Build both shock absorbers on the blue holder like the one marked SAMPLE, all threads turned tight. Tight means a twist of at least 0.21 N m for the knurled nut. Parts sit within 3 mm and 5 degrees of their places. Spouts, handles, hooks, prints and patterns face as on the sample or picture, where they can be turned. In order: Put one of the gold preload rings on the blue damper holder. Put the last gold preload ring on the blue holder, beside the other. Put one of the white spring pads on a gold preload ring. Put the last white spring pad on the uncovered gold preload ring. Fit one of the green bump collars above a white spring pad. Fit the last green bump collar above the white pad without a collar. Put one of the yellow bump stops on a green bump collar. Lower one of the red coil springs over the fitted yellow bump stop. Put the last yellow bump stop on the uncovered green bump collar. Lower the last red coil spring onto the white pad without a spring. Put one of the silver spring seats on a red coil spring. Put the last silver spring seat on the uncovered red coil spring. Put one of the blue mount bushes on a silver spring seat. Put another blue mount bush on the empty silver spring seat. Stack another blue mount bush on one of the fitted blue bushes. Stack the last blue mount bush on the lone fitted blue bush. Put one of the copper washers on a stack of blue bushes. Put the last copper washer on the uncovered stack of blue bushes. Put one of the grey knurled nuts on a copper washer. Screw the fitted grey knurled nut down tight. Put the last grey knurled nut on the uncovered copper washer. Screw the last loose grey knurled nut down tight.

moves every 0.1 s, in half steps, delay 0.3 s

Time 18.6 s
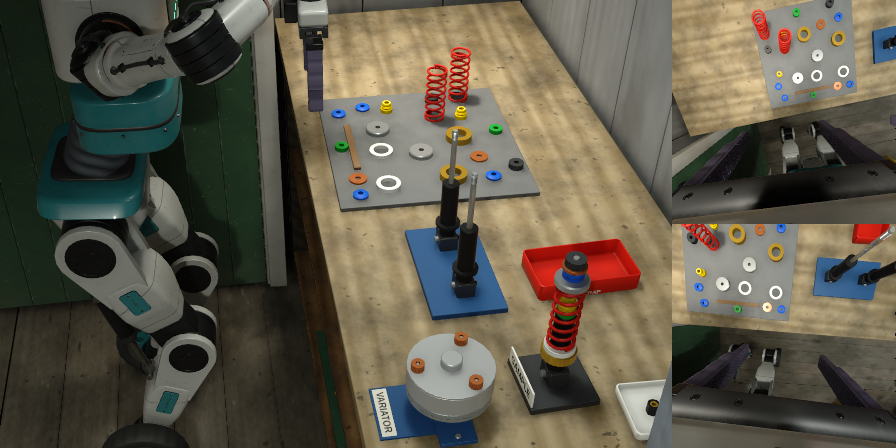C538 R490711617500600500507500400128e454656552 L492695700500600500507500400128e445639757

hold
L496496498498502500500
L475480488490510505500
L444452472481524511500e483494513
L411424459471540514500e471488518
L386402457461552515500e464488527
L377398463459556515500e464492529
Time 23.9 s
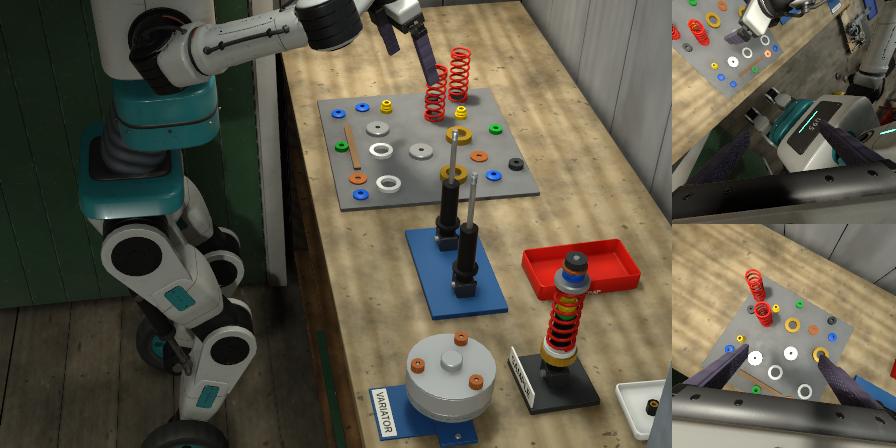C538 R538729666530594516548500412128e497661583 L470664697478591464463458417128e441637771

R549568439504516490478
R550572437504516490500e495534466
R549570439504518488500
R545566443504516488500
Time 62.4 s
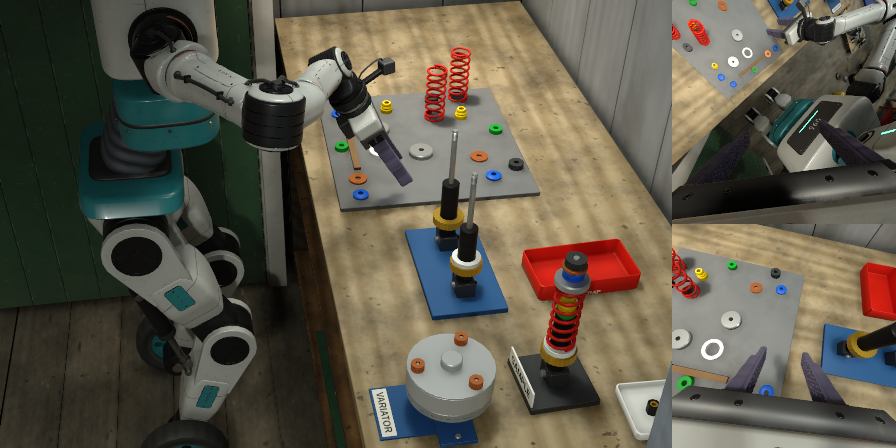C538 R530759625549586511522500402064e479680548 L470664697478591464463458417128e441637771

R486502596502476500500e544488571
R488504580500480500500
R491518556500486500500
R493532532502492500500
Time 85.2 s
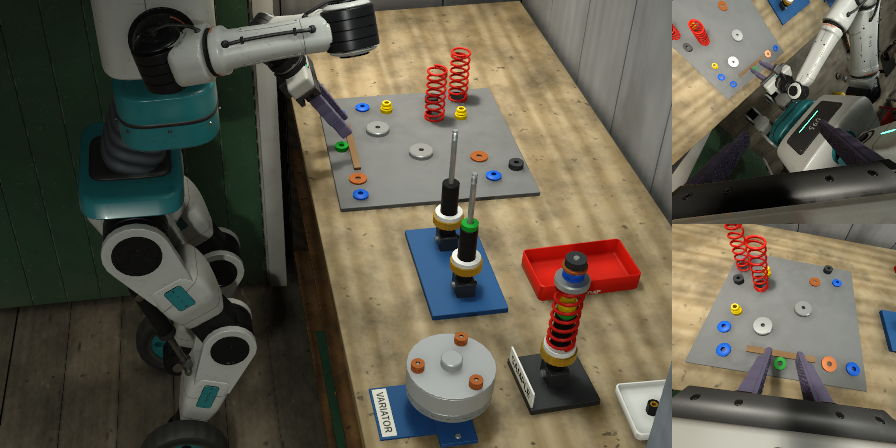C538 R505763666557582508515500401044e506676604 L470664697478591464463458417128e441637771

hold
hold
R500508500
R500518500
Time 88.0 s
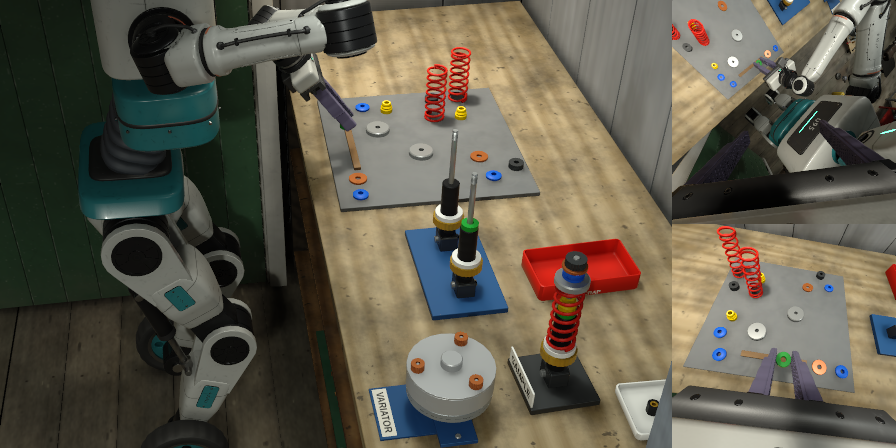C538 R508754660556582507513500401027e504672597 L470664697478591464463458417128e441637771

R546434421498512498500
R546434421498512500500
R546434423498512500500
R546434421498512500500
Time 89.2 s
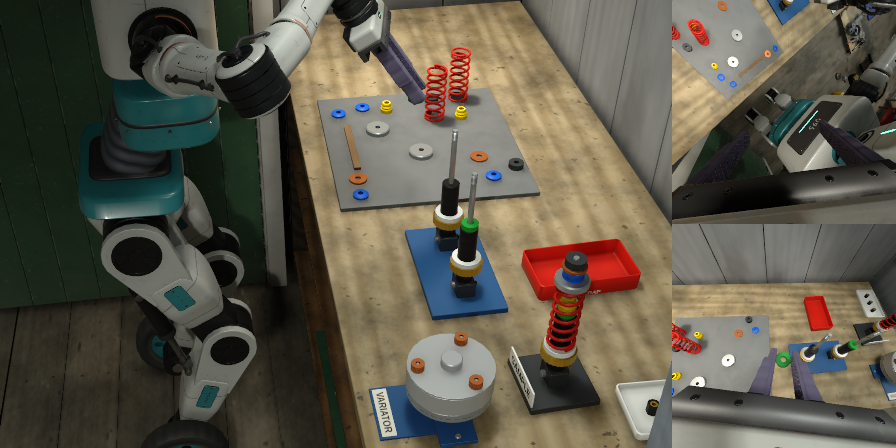C538 R537710610557582494490500401027e471666546 L470664697478591464463458417128e441637771

R540490433498504498500
R527512453
R517532472
R508532488500502500500
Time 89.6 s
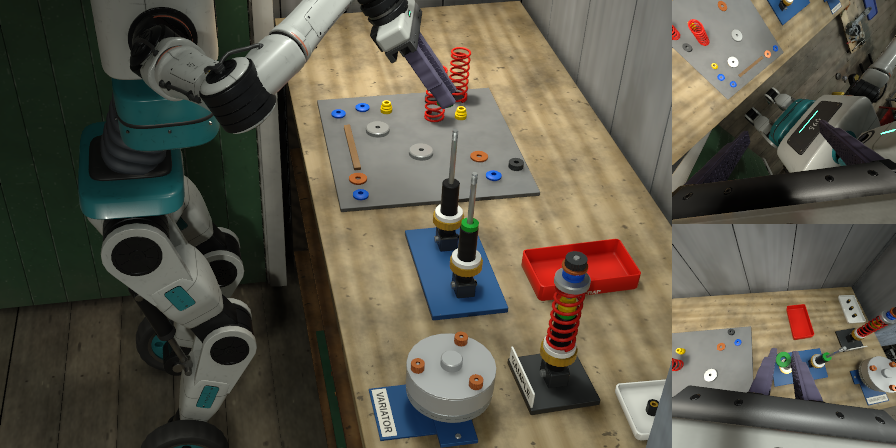C538 R547703592556582492485500401027e466669541 L470664697478591464463458417128e441637771

R502522498
R500512502
hold
hold
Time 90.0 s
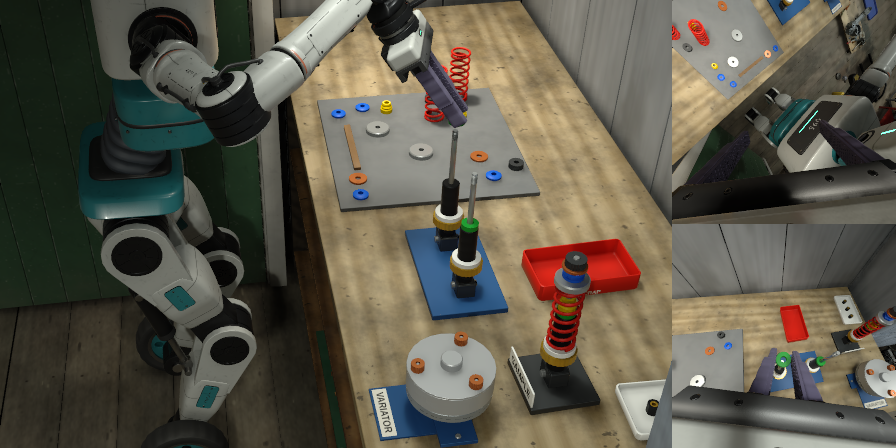C538 R551708587556582491484500401027e464673539 L470664697478591464463458417128e441637771

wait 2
R498506500
R498514500
R500518500
R500522500
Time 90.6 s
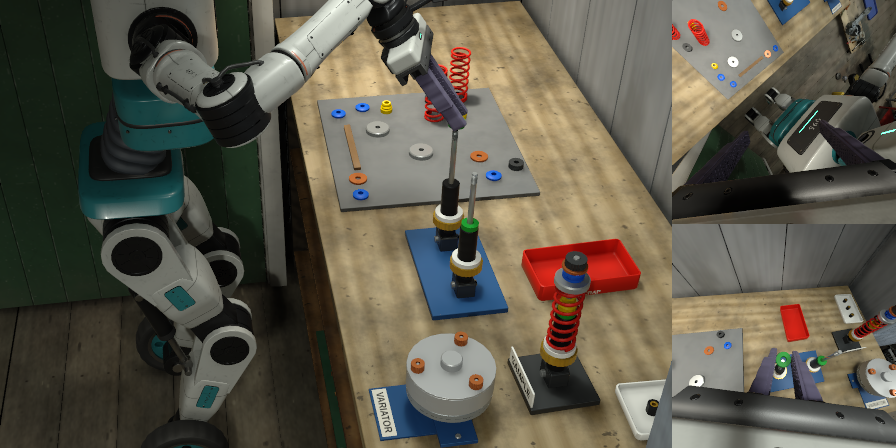C538 R551709587556582491484500401027e464673539 L470664697478591464463458417128e441637771

R500534500
R500548500
R500558500
R500564500
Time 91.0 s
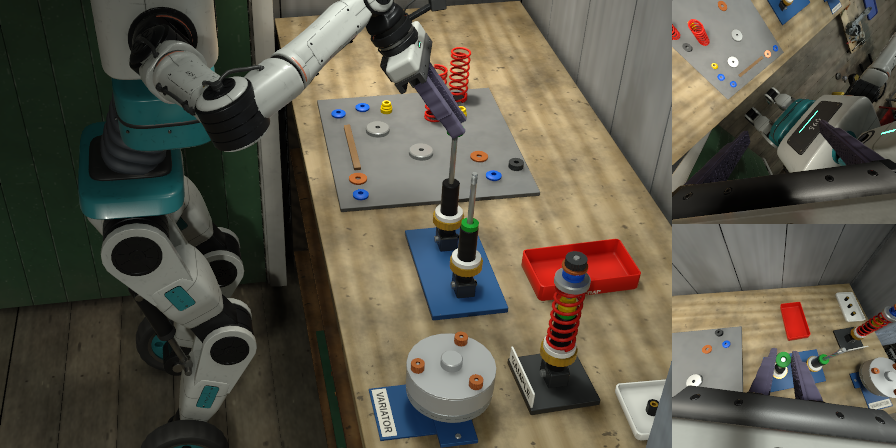C538 R550714587556582491484500401027e464675538 L470664697478591464463458417128e441637771

R500564500
R500560500
R500550500
R500538500e498504498
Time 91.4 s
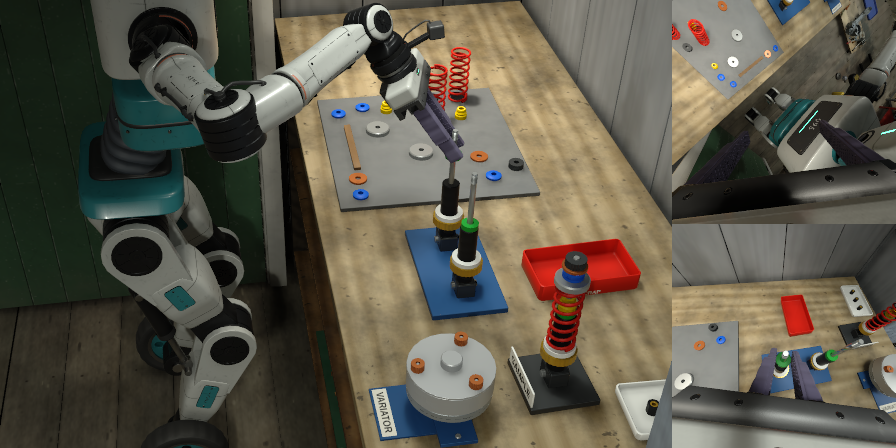C538 R550727587556582491484500401027e463679537 L470664697478591464463458417128e441637771

R500524500e498496500
R500516500e500502500
Re500502500
hold
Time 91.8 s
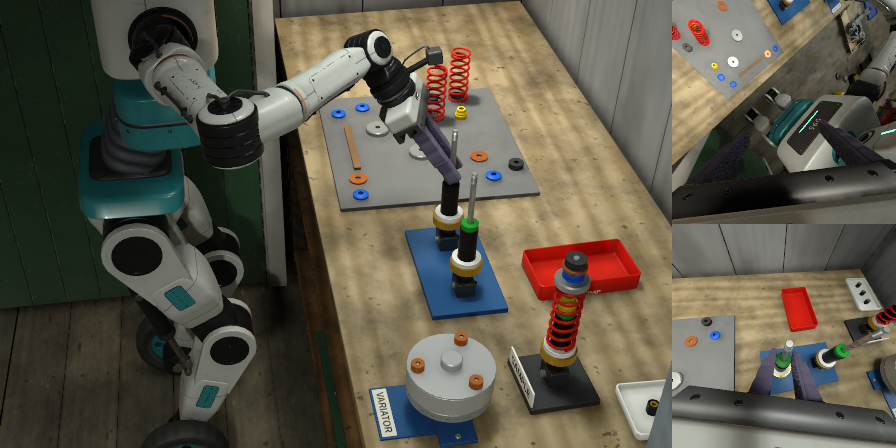C538 R550737587556582491484500401027e463681537 L470664697478591464463458417128e441637771

R500500500
hold
R500500500500500500517
hold
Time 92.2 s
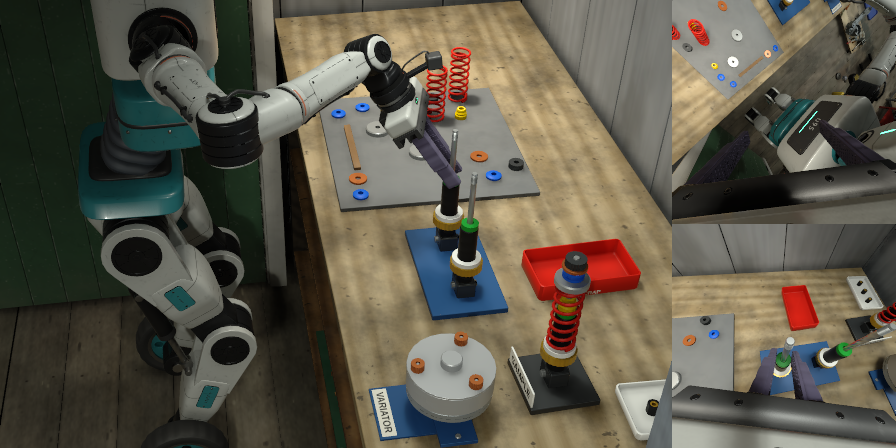C538 R551738587556582491484500401027e462681537 L470664697478591464463458417128e441637771

hold
hold
hold
hold
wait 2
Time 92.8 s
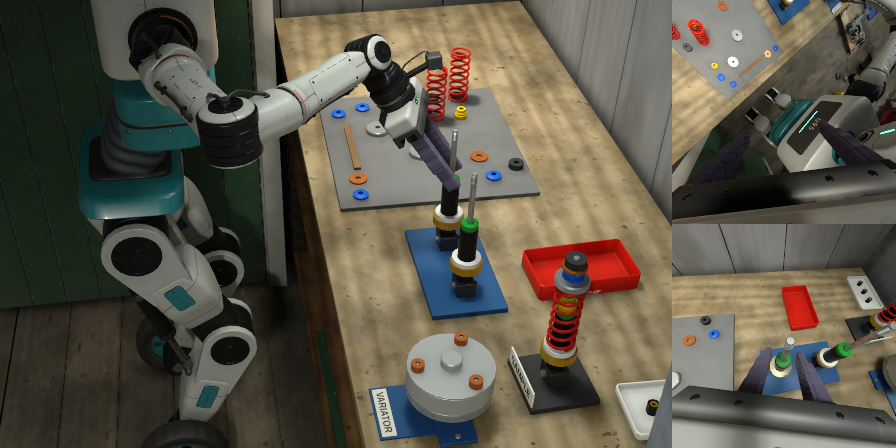C538 R550738587556582491484500401044e463681537 L470664697478591464463458417128e441637771

R488496502
R474494505
R456490515500498500500
R445490529498496502500
R455500553498490504500
R474510575498482508500
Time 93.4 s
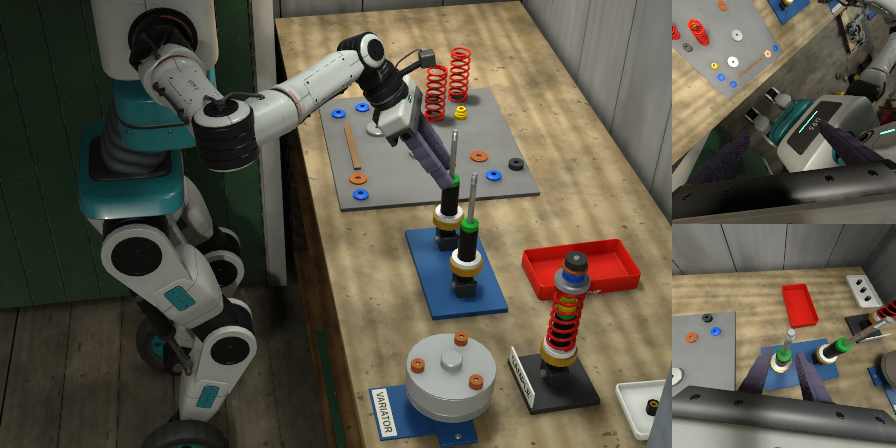C538 R547737588556582491484500401044e461682536 L470664697478591464463458417128e441637771

R486520594498478512500
R489522604496478512500e575456552
R489524608496476512500e577458562
R491522606498474512500e570468566
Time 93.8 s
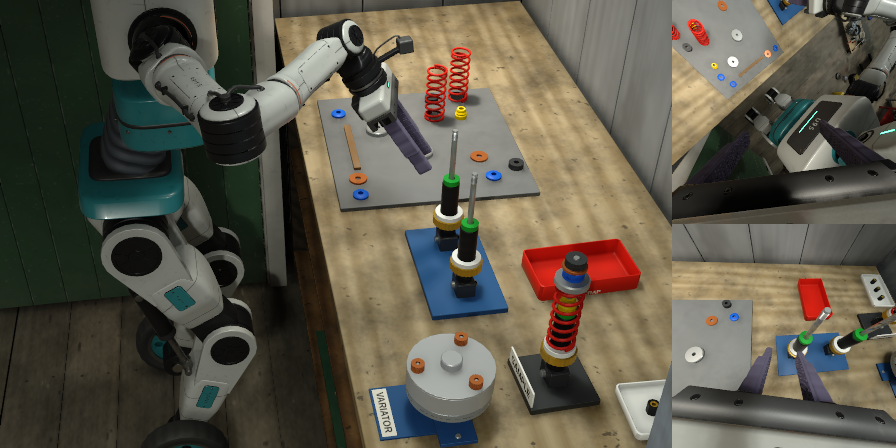C538 R538737601554584495494498400044e463680537 L470664697478591464463458417128e441637771

R491524606498474512500e568476570
R489524606498476512500e564480576
R487522606498476512500e560488581
R489522606498474512500e554492583
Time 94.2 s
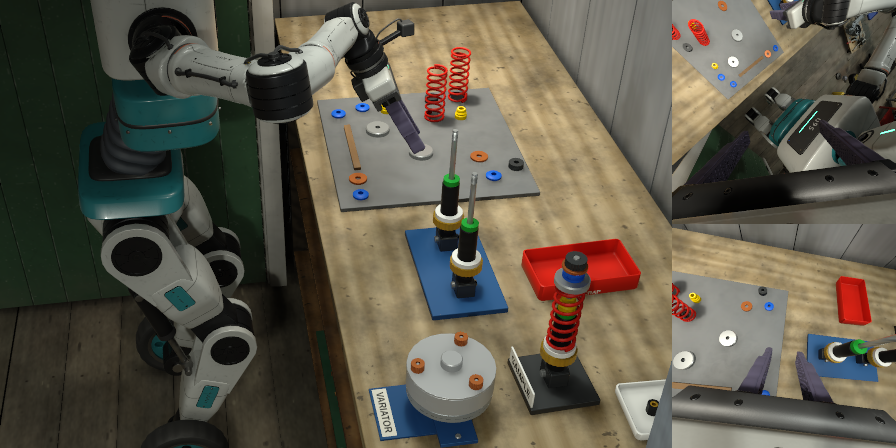C538 R536743624546589501512495401044e480672550 L470664697478591464463458417128e441637771

R489522606498474512500
R489522606498476510500
R489522604498476510500
R489522604498476512500
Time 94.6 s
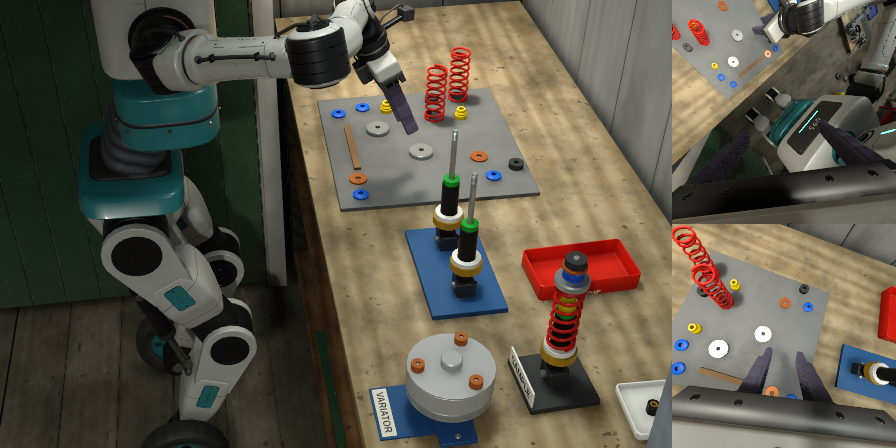C538 R534748647537593506531494405044e493668568 L470664697478591464463458417128e441637771

R489522604498476512500
R489522604498474510500
R489522604498474510500e514520594
R490522602498476510500e508524596
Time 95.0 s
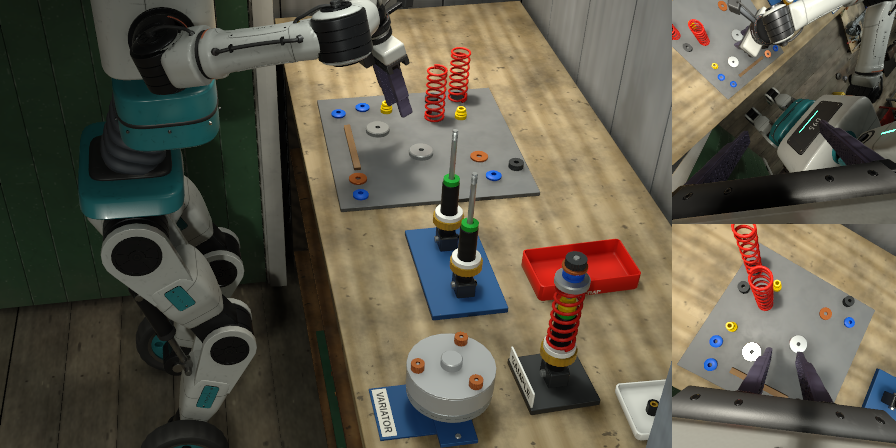C538 R532753670527596510548495412044e502670588 L470664697478591464463459417128e441637771

R490520592498480510500e502526586
R492520578500482508500
R497528554500486504500
R497536530500492502500
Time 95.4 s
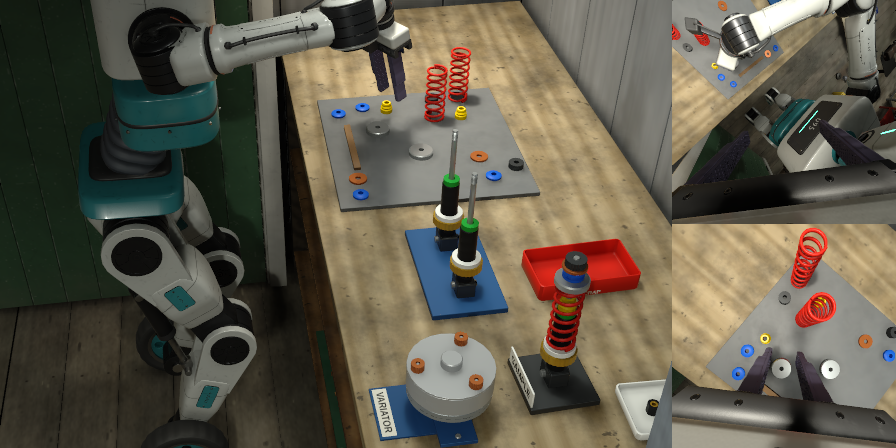C538 R529758692517598511563498423044e506675609 L470664697478591464463459417128e441637771

R500532514
R502522504
hold
hold
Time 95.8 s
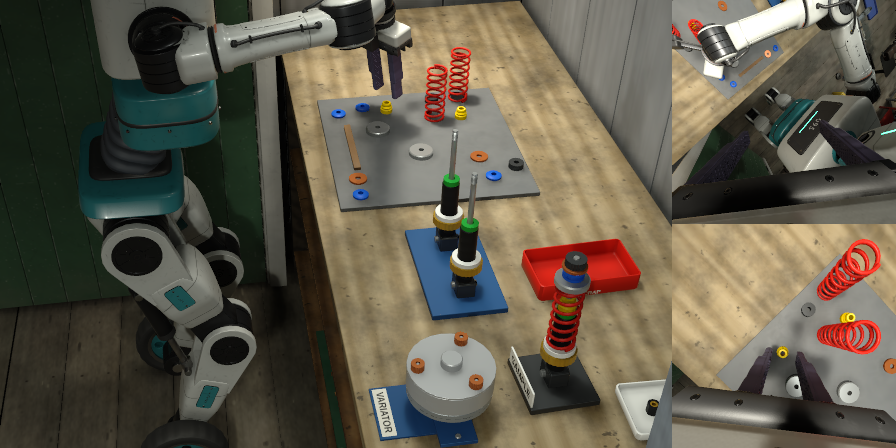C538 R528764702512599511570500428044e505681622 L470664697478591464463458417128e441637771

hold
R500500500
R500502500
R500510500
R500522500
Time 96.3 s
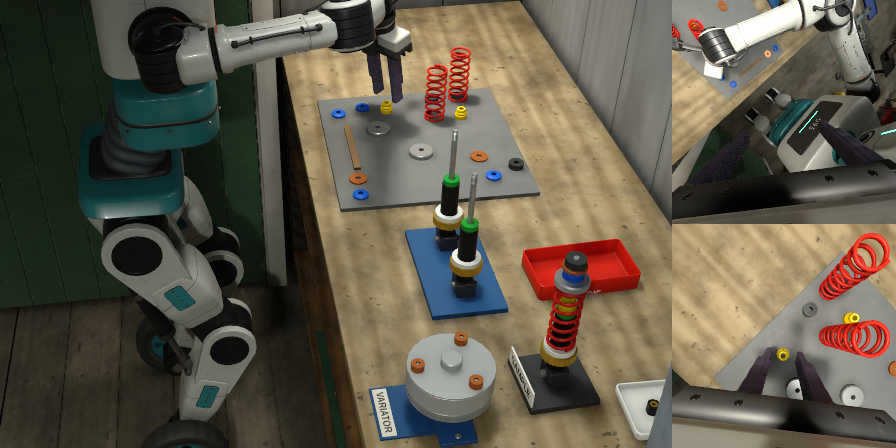C538 R528766702513598512570500428044e505683623 L470664697478591464463458417128e441637771

R500530500
R500532500
R500526500
R500518500
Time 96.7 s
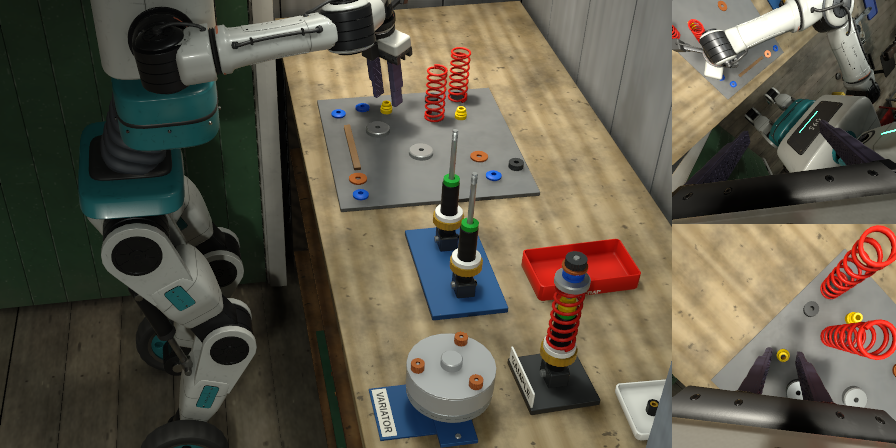C538 R528769703513598512570500428044e505684623 L470664697478591464463458417128e441637771

hold
hold
R500500500500500500460
R500500500500500500460
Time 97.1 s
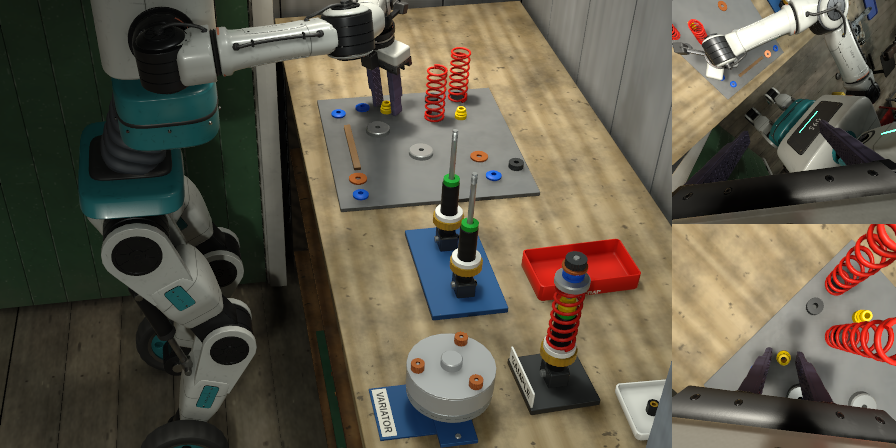C538 R528774703513598512570500428044e505687623 L470664697478591464463458417128e441637771

R500500500500500500460
hold
R500500500500500500473
hold
hold
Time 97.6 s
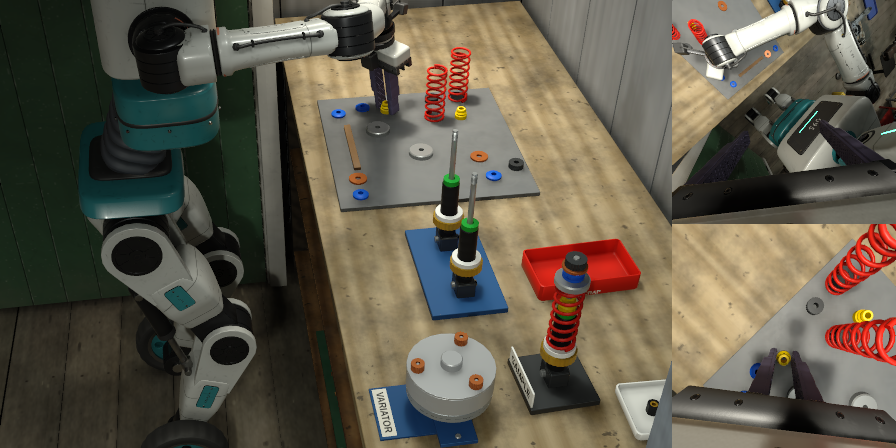C538 R528774703513598512570500428027e505687624 L470664697478591464463458417128e441637771

hold
R500488500
R502472496
R505458478500506500500
R507452458500512502500
R512448434500518502500
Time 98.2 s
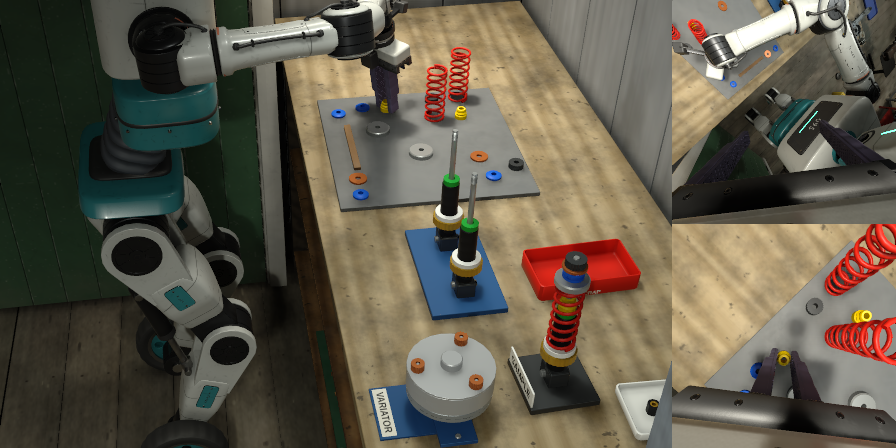C538 R528772702513598512570500428024e505687623 L470664697478591464463458417128e441637771

R516448414500522500500
R516448406500524500500
R516450404498524502500e490462418
R516450404498524502500e484462422
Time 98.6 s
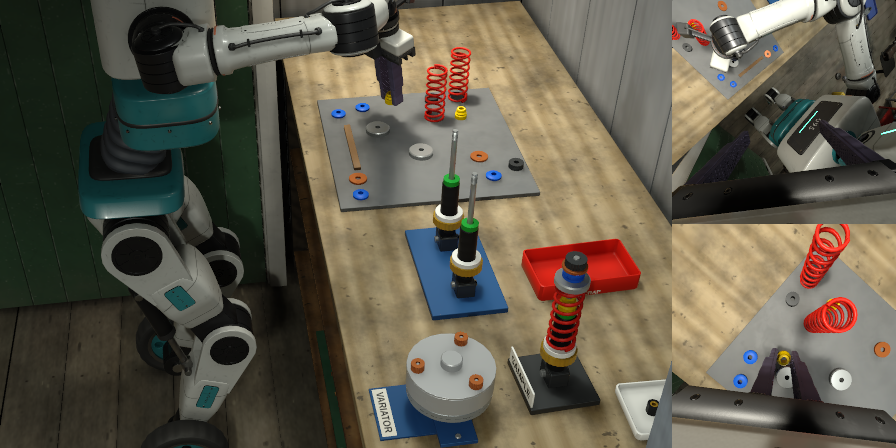C538 R530762691514598511562500421024e506680614 L470664697478591464463458417128e441637771

R516448404498526502500
R516448404500526500500
R518450404500524500500
R516450406498524502500
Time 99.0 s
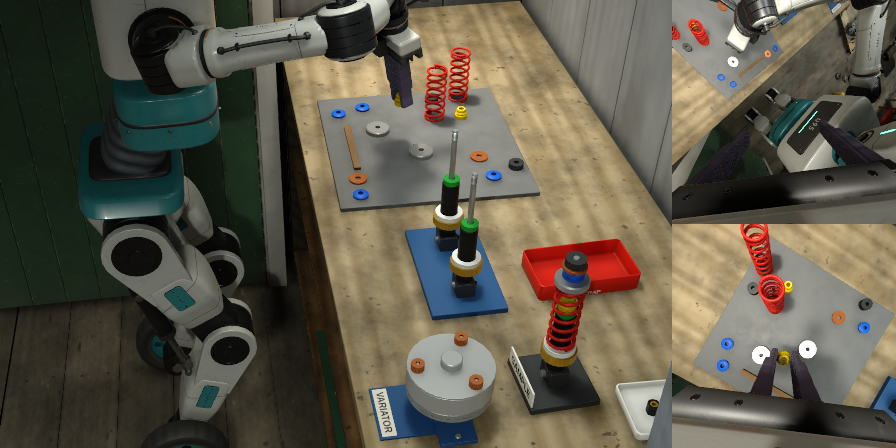C538 R534751671516598508546500411024e504672596 L470664697478591464463458417128e441637771

R516448406498526502500
R518448406498526500500e465480439
R516450404498526500500e463482443
R516450404498524500500e463488447
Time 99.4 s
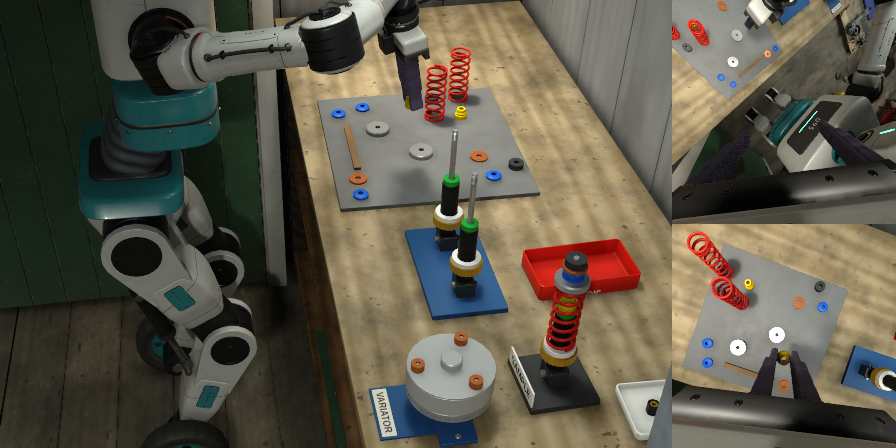C538 R538739650517598505529500404024e498668579 L470664697478591464463458417128e441637771

R516450404500524500500e463492451
R518448404500526500500
R518448404498526500500
R516448406498526500500
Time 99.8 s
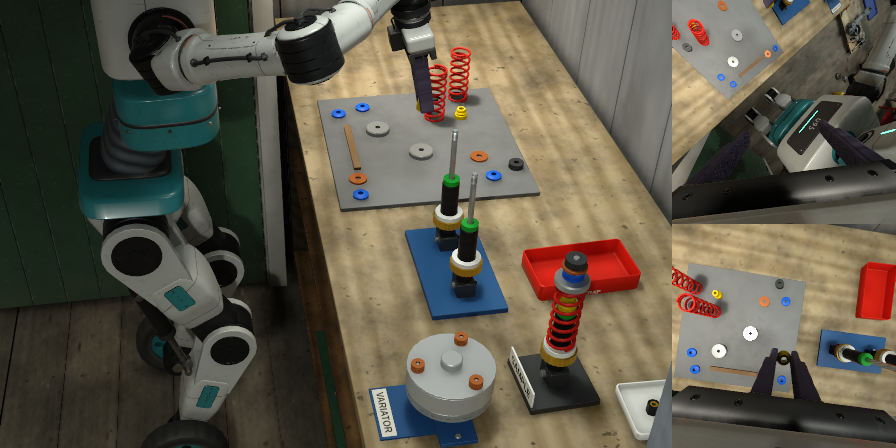C538 R541728629518598502510500401024e490665566 L470664697478591464463458417128e441637771

R516450406498524500500
R516450404498524500500
R516450404498524500500e476492481
R518458402500522500500e478492483
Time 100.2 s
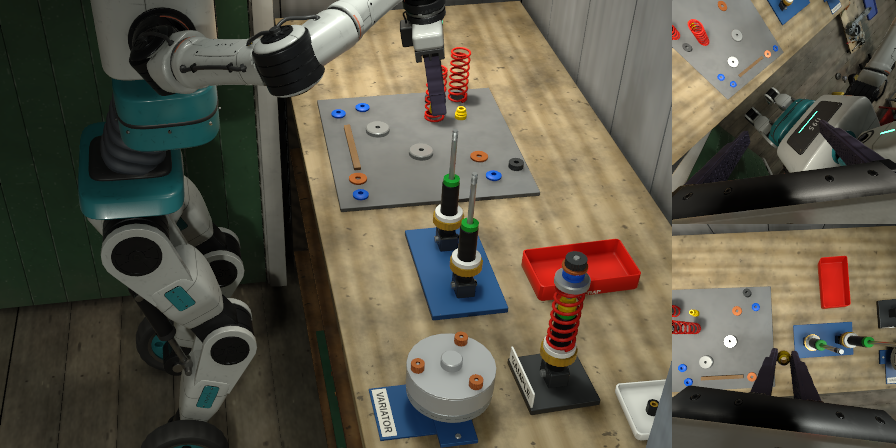C538 R545718611518598499493500400024e483664557 L470664697478591464463458417128e441637771

R518466398500520500500
R519476394498516500500
R519484396498514500500
R518490402498512500500
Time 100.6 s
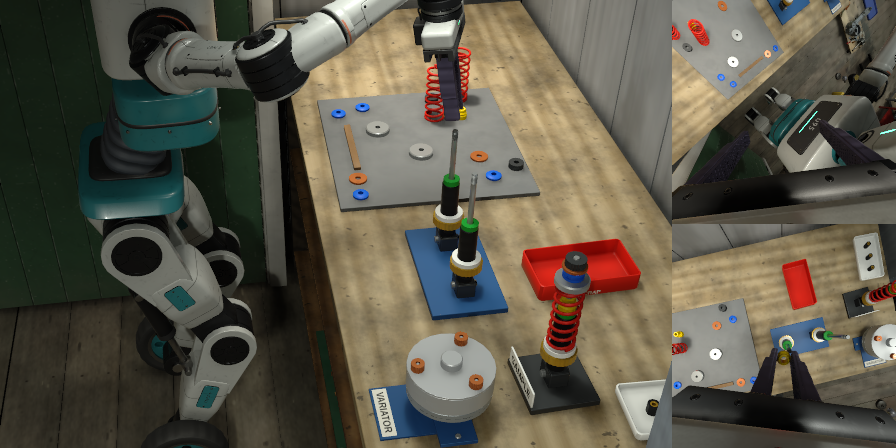C538 R549707587517599496474501403024e478663552 L470664697478591464463458417128e441637771

R516496410498508498500
R512508430498504498500
R509520450498504500500
R507522472
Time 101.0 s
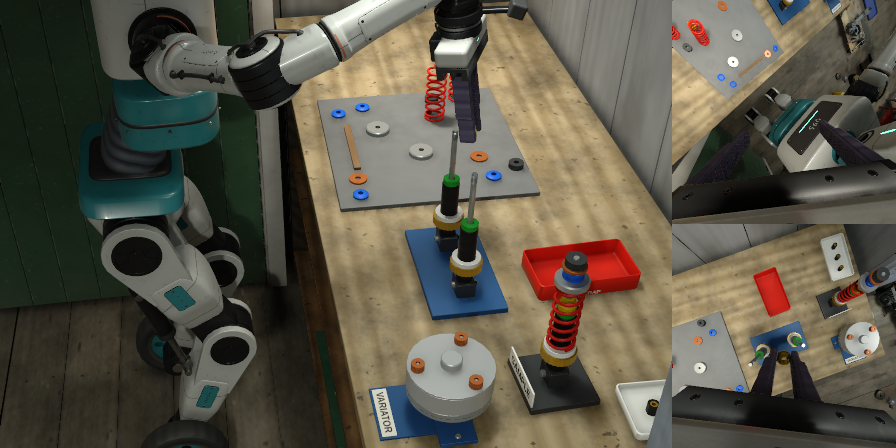C538 R552704565516599495465500406024e475665549 L470664697478591464463458417128e441637771

R502518490
R500510500
hold
hold
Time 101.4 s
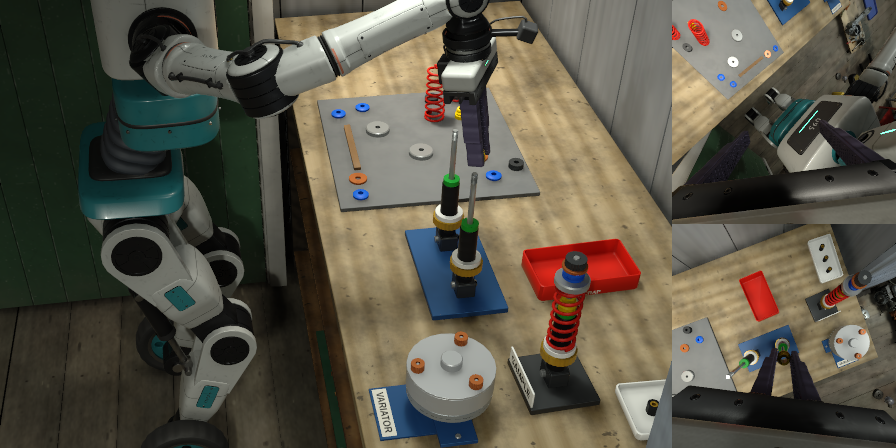C538 R554707556516599494463500407024e474667548 L470664697478591464463458417128e441637771

R500510500
R500518500
R500522500
R500522500
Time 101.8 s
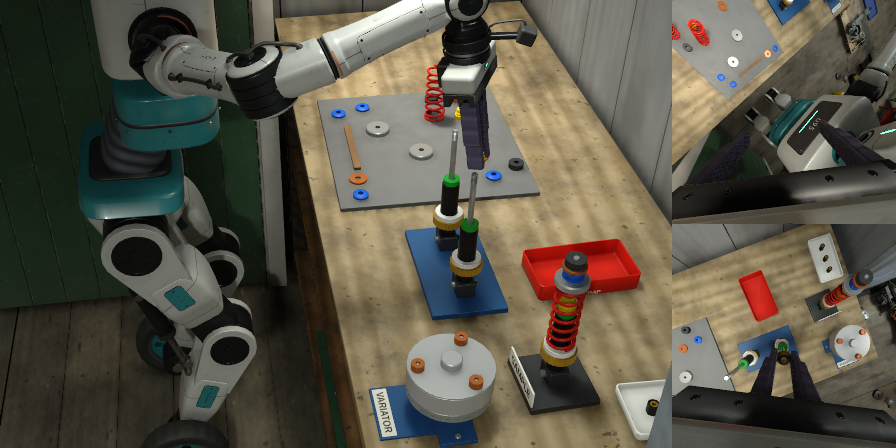C538 R554708556516598493463500407024e474668547 L470664697478591464463458417128e441637771

R500522500e492504494
R500528500e492502494
R500542500
R500560500
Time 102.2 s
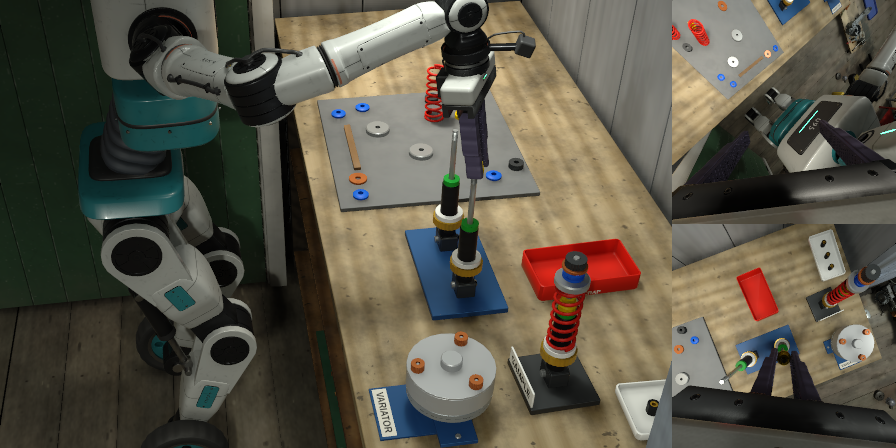C538 R554713556516599493463500407024e474670546 L470664697478591464463458417128e441637771

R500572500
R500574500502500500500
R502568500
R502558500
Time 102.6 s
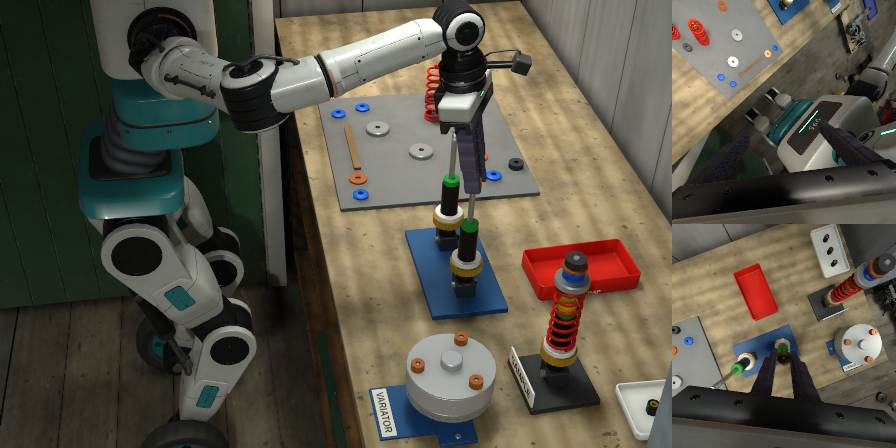C538 R554721556516598493463500407024e472671544 L470664697478591464463458417128e441637771

R500546500
R500538500
R500530500
R502524500
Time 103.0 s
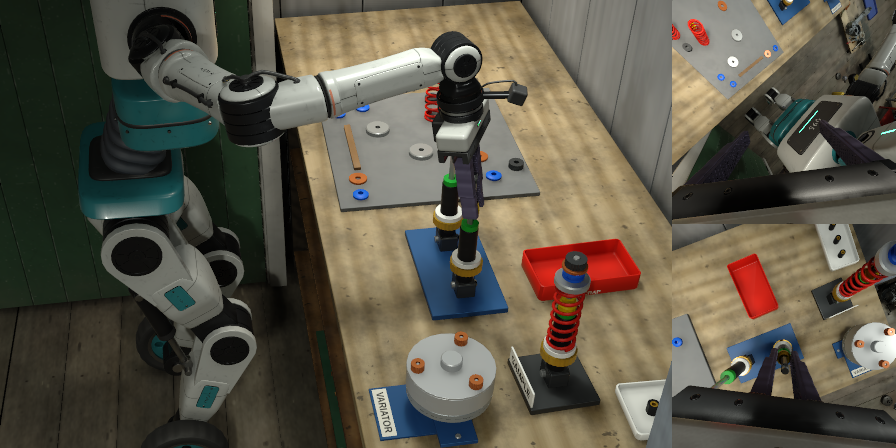C538 R554733556517598494463500407024e471676542 L470664697478591464463458417128e441637771

R502516500
hold
hold
R500508500
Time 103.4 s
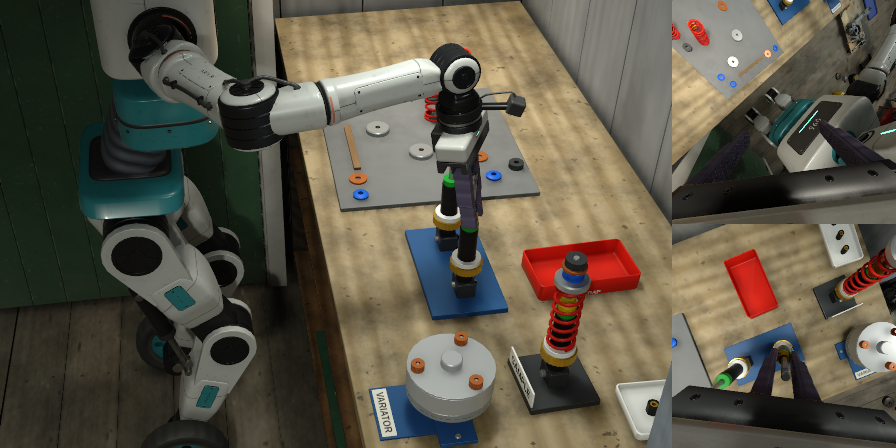C538 R554737556517598493463500407024e470678542 L470664697478591464463458417128e441637771

R500502500500500502518
hold
hold
hold
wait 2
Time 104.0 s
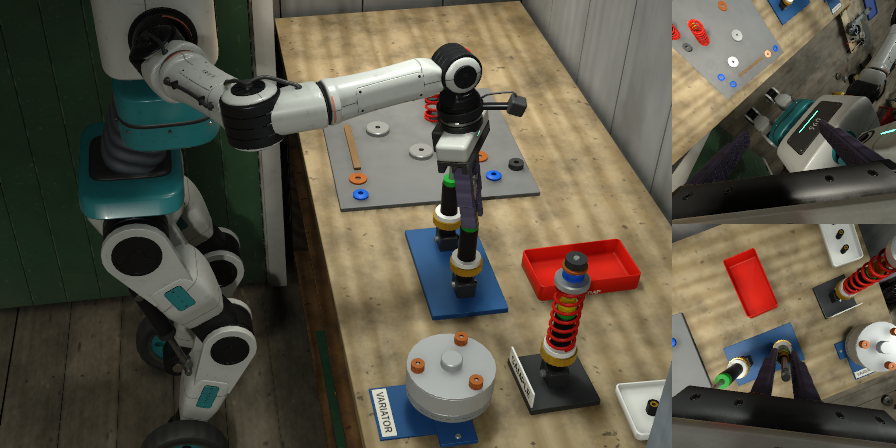C538 R554737556516598493463500407024e471677542 L470664697478591464463458417128e441637771

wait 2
R490498504
R474496511
R449490521
R431486534500498500540
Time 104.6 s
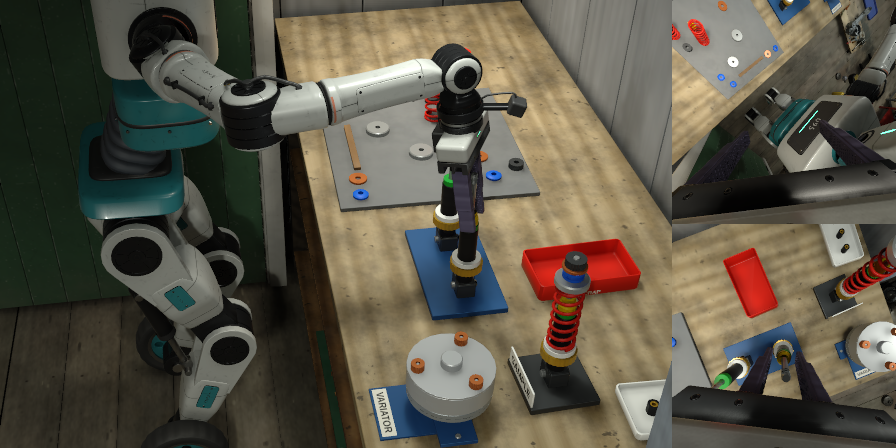C538 R554737556516598493463500407042e471677542 L470664697478591464463458417128e441637771

R427480552500494498540
R434474570502488498540
R458472587502480498540
R482472600500476498540e522472515
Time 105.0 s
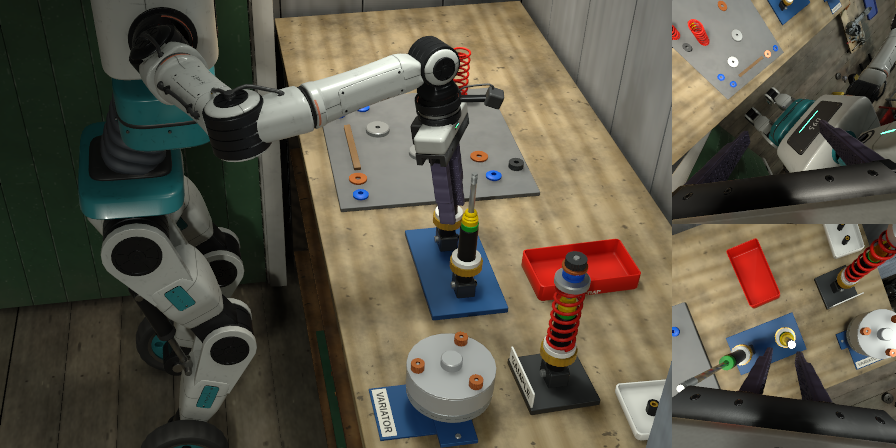C538 R544735561517598493463500407042e464680538 L470664697478591464463458417128e441637771

R497478608500474498533
R505486610502474498500
R513498608502474498500
R519504607502476496500
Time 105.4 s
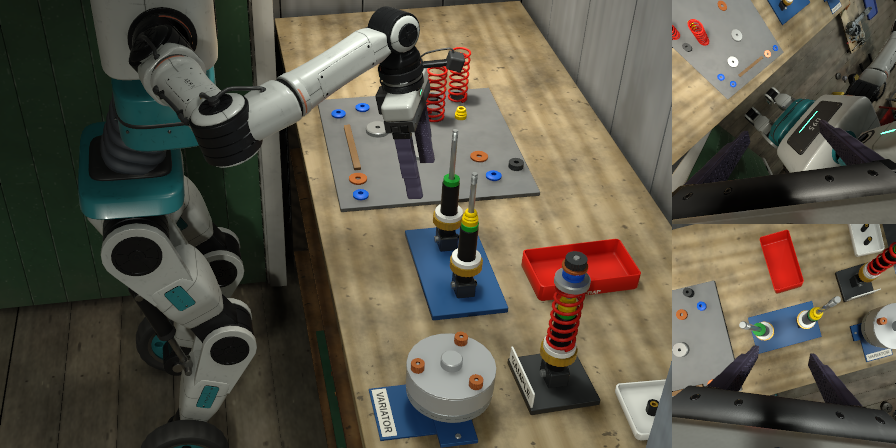C538 R535730576520598495473501404092e462678537 L470664697478591464463458417128e441637771

R521506609502478496500e553470547
R523508607502478496500e555472555
R523508607502478494500e553476559
R523510607502478496500
